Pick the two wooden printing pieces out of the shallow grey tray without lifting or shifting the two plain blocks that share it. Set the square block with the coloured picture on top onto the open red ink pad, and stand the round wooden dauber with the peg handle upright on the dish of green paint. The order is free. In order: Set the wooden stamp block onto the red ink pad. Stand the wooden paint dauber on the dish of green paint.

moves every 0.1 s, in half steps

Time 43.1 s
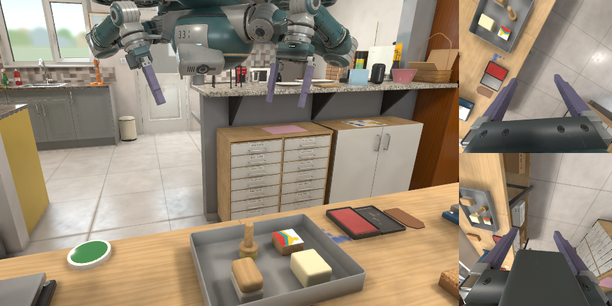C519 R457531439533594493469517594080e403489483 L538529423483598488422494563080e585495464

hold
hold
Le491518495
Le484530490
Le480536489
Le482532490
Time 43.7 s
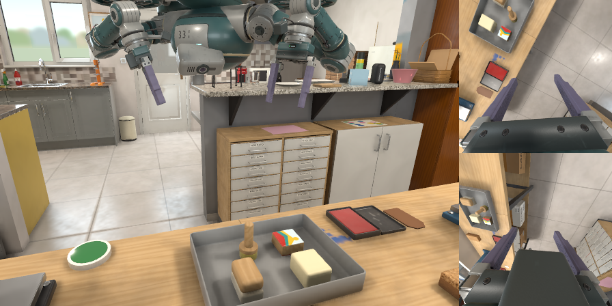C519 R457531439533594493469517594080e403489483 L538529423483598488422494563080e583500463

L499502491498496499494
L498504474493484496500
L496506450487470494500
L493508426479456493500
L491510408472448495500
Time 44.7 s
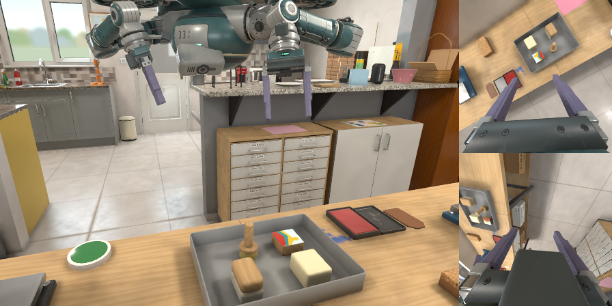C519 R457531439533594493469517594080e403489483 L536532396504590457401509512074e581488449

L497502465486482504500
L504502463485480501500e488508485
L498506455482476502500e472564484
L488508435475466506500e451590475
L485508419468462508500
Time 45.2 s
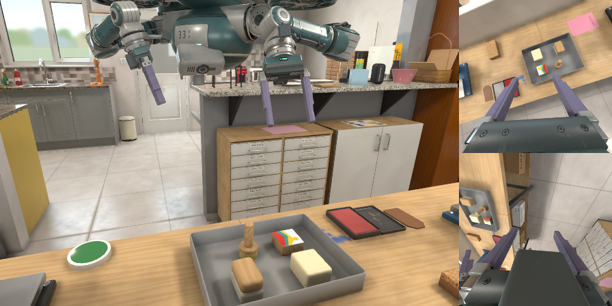C519 R457531439533594493469517594080e403489483 L536533387510585447400508494074e576494444

L489506420470464507500
L491504434477476505500
L494504449489488503500e473512480
L496504467496496501500e490494486
L499502483
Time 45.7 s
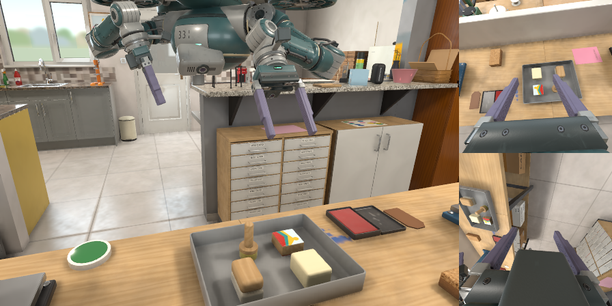C519 R457531439533594493469517594080e403489483 L533535371519575436404500472074e566502439

hold
hold
hold
R500502500 L500502500
R500510500e500510500 L500510500e502510501
R500522500e500522500 L500524500e502522501
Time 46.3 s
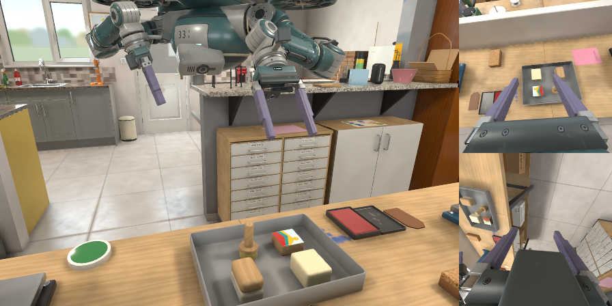C519 R457531438533594493469517594080e403490483 L533535369519575436404500472074e566502439

R500536500e500538500 L502538501e502536501
R500546500e500546500 L502546501e501544503
R500558500e499552502 L500556500e501550504
R500554500e499548502 L500554500e501548503
R500548500e500546500 L500548500e500546500
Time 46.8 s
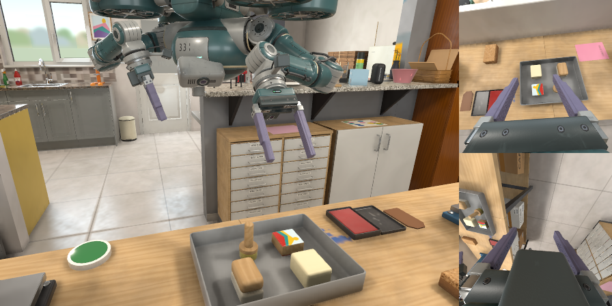C519 R457542438533594493469517594080e403501484 L533546370519575436404500472074e566512439

R500544500e500546500 L500544500e500546500
R500544500e500546500 L498544499e500546500
R500548500e500546500 L498548499e500546500
R500544500e500544500 L500544500e500544500
R500542500e500542500 L500540500e502544501
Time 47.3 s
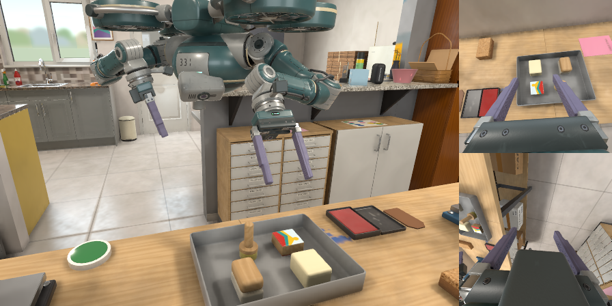C519 R457554438533594493469517594080e403512484 L533558369519575436404500472074e566523439

R500542500e500544500 L500540500e502544501
R500546500e500546500 L500546500e502546501
R500546500e500546500 L500546500e502546501
R500544500e500546500 L500546500e502546501
R500544500e500544500 L500544500e500546500
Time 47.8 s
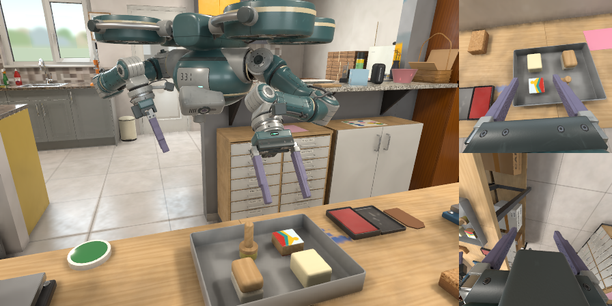C519 R457565438533594493469517594080e403522484 L533569369519575436404500472074e566534439

R500546500e500546500 L500548500e502548501
R499542502e500546500 L500542500e500546500
R500532500e501540498 L500532500e501542498
R500520500 L500518500e501528498
L500508500
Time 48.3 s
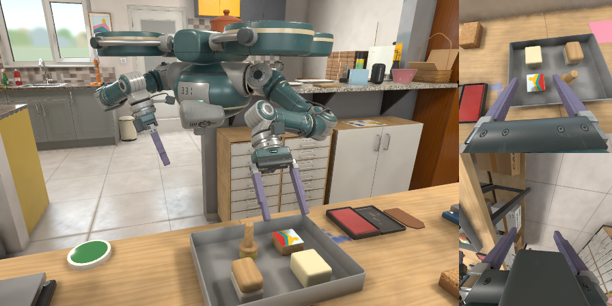C519 R457574439533594494469517594080e403532483 L533578370519575436404500472074e566545439

hold
hold
hold
hold
L504504495500502500500
L508508488500506500500
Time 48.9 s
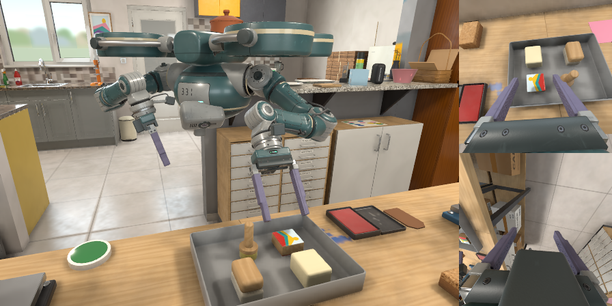C519 R457574439533594493469517594080e403532483 L533578369519575436404500472074e566545439

hold
hold
L500500500
hold
hold
L499516496506496502500
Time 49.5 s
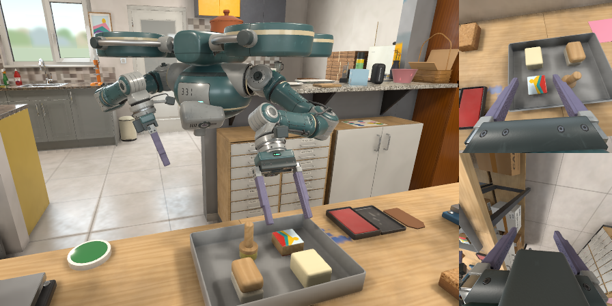C519 R457574439533594493469517594080e403533483 L534579368517575436403500474074e568544439

L499530491513494504500
L499542489515492505500
L501542492513494504500
L502542494
L502538494502500501460
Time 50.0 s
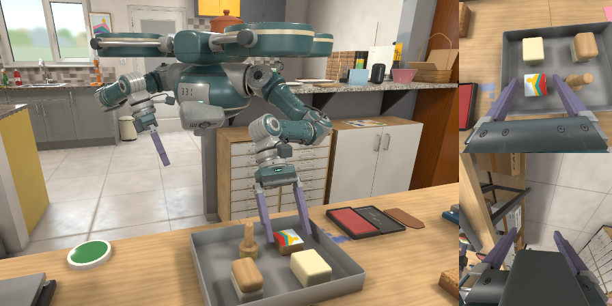C519 R457574439533594493469517594080e403533483 L534588366518581444405500470074e563547437

L503530497500500500460
L501522498500500500460
hold
L500504500500500500460
L500500500500500500460
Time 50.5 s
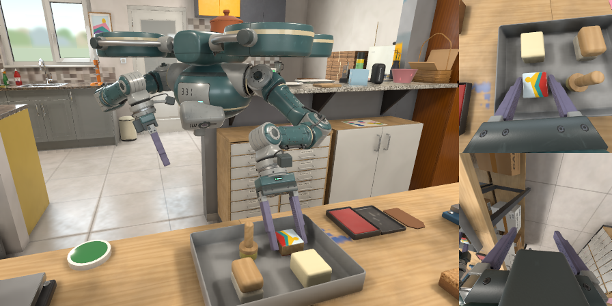C519 R457574439533594493469517594080e403533483 L534592365518581444405500470054e563549438

L500500500500500500460
L500500500500500500490
L500500500500500500490
L500500500500500500490
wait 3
Le494512504
Le489520509
L500494500
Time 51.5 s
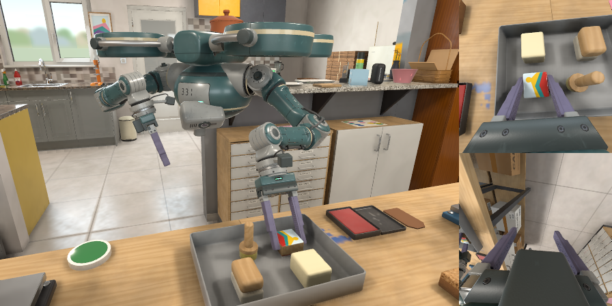C519 R457574439533594493469517594080e403532483 L534592365518581444405500470049e562550439

L500476500
L506454502e514476490
L516430508
L534430518500502500500
L554452529e554466527
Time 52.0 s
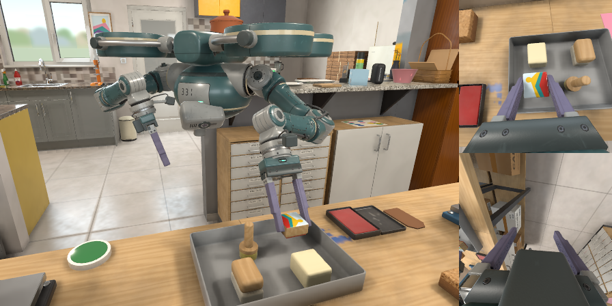C519 R457574439533594493469517594080e403533483 L537581367517581444405500470049e566545438

L568480537e566460543
L569494540502502501500e566460554
L563496538e551478555
L561498537501502498500e535510560
L564500536501502498500e523530565
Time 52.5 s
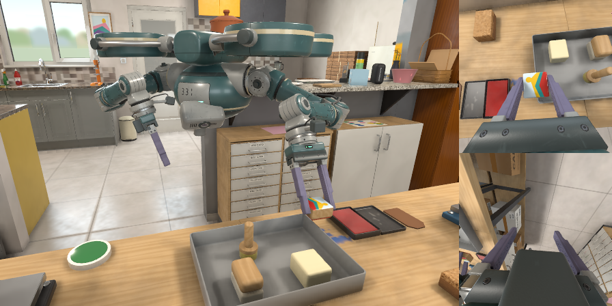C519 R457574439533594493469517594080e403533483 L552578376515581444404499472049e579540451

L578500543e520534578
L597502551500502500500e516538592
L600512555
L587528548501500498500
L559544532501500498500
